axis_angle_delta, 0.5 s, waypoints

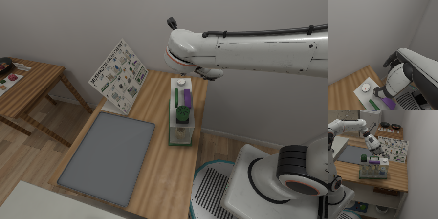R 513 -167 367, 39 -31 -87, -61 -79 1, 60, tips 21 11 177, 21 122 178, 9 62 105, -14 57 94, -30 55 85. Base. Camera 341 312 791, 34 -46 -82, -83 -55 -4

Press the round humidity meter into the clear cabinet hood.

done
